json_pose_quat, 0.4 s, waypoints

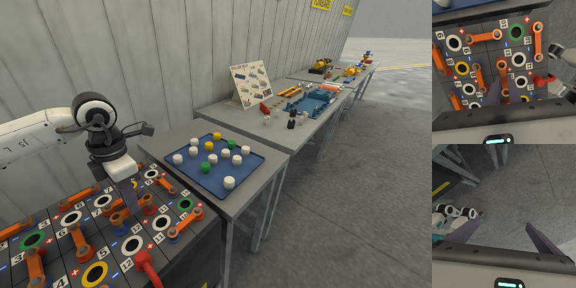R 302 -527 208, 0 0 -100, 0 -100 0, 128. L 480 168 84, 0 0 -100, -77 -63 0, 17. Base. Camera 159 -12 465, 83 -11 -54, -13 -99 0
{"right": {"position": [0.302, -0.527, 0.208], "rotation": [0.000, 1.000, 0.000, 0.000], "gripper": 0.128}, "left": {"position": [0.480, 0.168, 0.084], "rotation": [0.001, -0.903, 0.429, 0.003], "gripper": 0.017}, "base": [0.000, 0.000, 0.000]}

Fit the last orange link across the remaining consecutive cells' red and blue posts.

{"left": {"position": [0.480, 0.169, 0.079], "rotation": [0.001, -0.903, 0.429, 0.001], "gripper": 0.000}}
